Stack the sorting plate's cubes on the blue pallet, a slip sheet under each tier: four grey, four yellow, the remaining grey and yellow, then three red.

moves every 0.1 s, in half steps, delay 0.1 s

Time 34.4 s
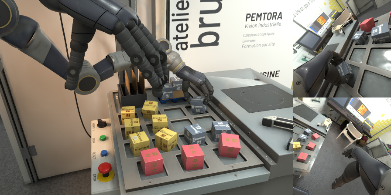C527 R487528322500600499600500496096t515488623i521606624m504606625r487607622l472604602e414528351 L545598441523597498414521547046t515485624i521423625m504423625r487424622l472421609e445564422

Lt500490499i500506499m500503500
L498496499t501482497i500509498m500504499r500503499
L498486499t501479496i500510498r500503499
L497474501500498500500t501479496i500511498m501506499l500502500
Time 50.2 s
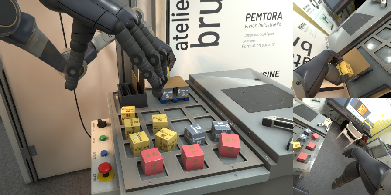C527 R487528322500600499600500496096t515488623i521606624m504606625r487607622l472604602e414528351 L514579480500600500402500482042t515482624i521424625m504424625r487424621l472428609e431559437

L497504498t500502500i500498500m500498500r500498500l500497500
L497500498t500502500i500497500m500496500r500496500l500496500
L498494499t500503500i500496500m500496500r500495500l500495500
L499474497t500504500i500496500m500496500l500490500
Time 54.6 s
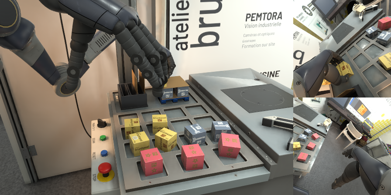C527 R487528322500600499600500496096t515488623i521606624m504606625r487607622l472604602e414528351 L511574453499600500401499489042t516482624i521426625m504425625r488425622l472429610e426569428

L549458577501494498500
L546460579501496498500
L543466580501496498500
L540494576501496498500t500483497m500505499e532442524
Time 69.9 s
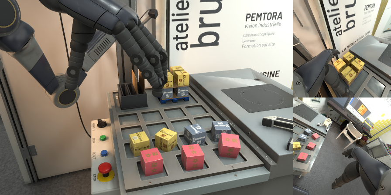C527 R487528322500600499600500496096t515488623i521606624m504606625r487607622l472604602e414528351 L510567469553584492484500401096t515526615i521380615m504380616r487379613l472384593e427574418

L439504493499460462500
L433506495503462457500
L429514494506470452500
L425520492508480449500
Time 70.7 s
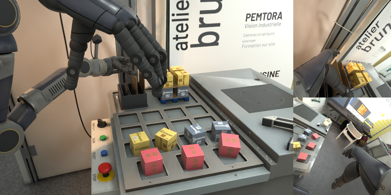C527 R487528322500600499600500496096t515488623i521606624m504606625r487607622l472604602e414528351 L482574467593531521522500402096t515526615i521380615m504380616r487379613l472384593e402583369

L479516496
L494504499501500498500
hold
hold
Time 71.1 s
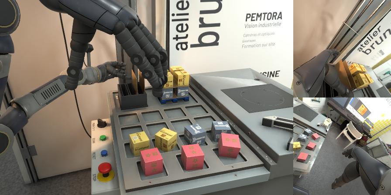C527 R487528322500600499600500496096t515488623i521606624m504606625r487607622l472604602e414528351 L478577467594526522523500403096t515526615i521380615m504380616r487379613l472384593e399581363

L521514504
L544528508t500499500i500502501r500501501l500501500
L541532509t500496502i500504502m500501500
L527526505t500498502i500504503m500503503r500503502l500503503
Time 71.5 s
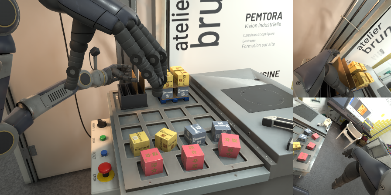C527 R487528322500600499600500496096t515488623i521606624m504606625r487607622l472604602e414528351 L485581468594526522523500403096t515526615i521381616m504380616r487380613l472385594e401582365

L513514501t500490506i500510507m500511508r500511507l499505504
Lt500492505i500504503m500506504r500506504l499502502
L499500497t500498500i500502500m500498498l500502501
L499502497500502500500t501497500i499505501m500495496
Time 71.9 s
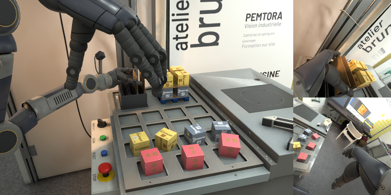C527 R487528322500600499600500496096t515488623i521606624m504606625r487607622l472604602e414528351 L487584469594526522523500403096t514522619i521384619m504387622r487387619l472390598e402583367

Li500502499
L499498497t500493502i499506501m500504502r500505503l500504503
L499486497t499493503
L499472497t500493503i500506502m500504502
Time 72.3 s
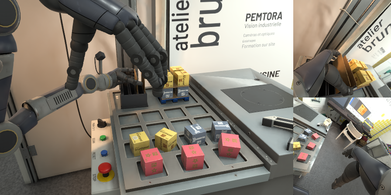C527 R487528322500600499600500496096t515488623i521606624m504606625r487607622l472604602e414528351 L487584469594526521522500402096t515518619i521387620m504385620r487389620l472392600e402583368

L498450499t501493503i500506503m500502501r500503501
L498434499t502491503i500507503r500504501
L498428499t501491503m500502501
L498432499i500508503
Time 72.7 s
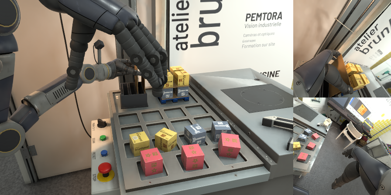C527 R487528322500600499600500496096t515488623i521606624m504606625r487607622l472604602e414528351 L487572468594526521522500402096t516516620i521387620m504386621r487390620l472395601e403583369

L500438500499504502500
L503446499498508508500t499494501i500509503m500503500
L509450501496516521500
L515452502496526533500
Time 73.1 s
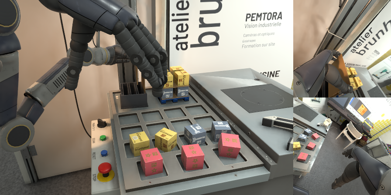C527 R487528322500600499600500496096t515488623i521606624m504606625r487607622l472604602e414528351 L488560468593531517518499402096t516514621i522386620m504386621r487393621l472395601e406584376

L528460500498532538500t499497501i499511504m500504501e537494623
L538474499498534541500e534480628
L540492499501534540500t500495501i500503501r500499500l500499499
L543504495504536540500t500493502i500503502m500505503r501500500
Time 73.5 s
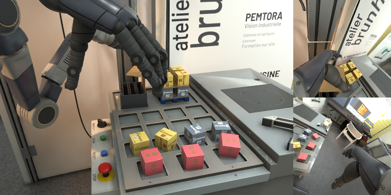C527 R487528322500600499600500496096t515488623i521606624m504606625r487607622l472604602e414528351 L495554468582557495494500400096t515511622i521396624m504390621r487393621l472395601e414583401

L533508496505530531500t500503500i500498500m500502503r500498499
L513502498503516514500i500496500
hold
L497498498t500503500
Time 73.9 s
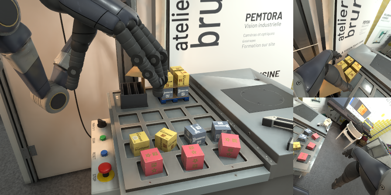C527 R487528322500600499600500496096t515488623i521606624m504606625r487607622l472604602e414528351 L500556468568571483476500403096t515512622i521393623m504392624r487391620l472394600e418578415

L499498497500500500500t500502500
L499498497
hold
hold
hold
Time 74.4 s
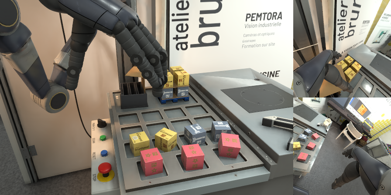C527 R487528322500600499600500496096t515488623i521606624m504606625r487607622l472604602e414528351 L500556467568571483476500403096t515514622i521392623m504392624r487391620l472394600e418577415

hold
L486510503501500505500t500505497i500495497m500495497r500495497l500495497
L476520509503500511500t500510494i500486491m500488492r500488493l500490492
L472524511506500525500t499511494i500489493r500491494l500491493
L473526509510500537500t498507495r500494496
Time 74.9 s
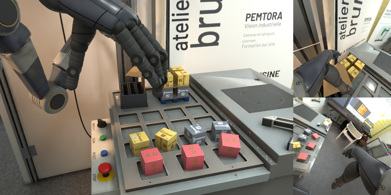C527 R487528322500600499600500496096t515488623i521606624m504606625r487607622l472604602e414528351 L497559469563576484476500403096t515521618i521383618m504384619r487383616l472387596e418578415

L473526509510500541500t499503498i500499499
L476526509509500543500t501501499
L476528509510500541500
L476528509510500537500
